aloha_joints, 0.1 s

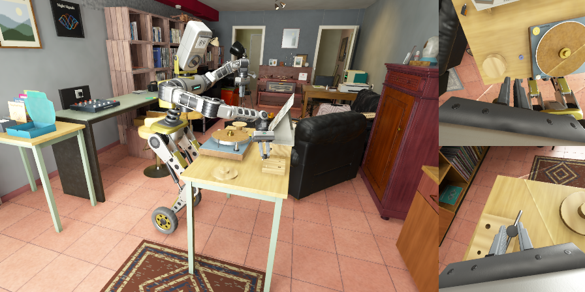R joints 80 13 -96 59 -130 90 107, 613 -189 90, 32 -53 -79, -84 -55 4, 23. L joints 141 67 -117 125 -63 97 37, 320 269 299, 0 1 -100, -31 -95 -1, 9. Torso joints 292. Base. Camera 837 -1321 581, -36 85 -37, 92 40 2
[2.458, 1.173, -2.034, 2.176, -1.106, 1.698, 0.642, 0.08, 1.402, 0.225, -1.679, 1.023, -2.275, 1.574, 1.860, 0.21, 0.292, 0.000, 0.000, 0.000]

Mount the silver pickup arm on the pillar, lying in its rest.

[2.459, 1.172, -2.034, 2.177, -1.106, 1.699, 0.643, 0.09, 1.432, 0.321, -1.681, 1.224, -2.277, 1.579, 1.834, 0.10, 0.292, 0.000, 0.000, 0.000]
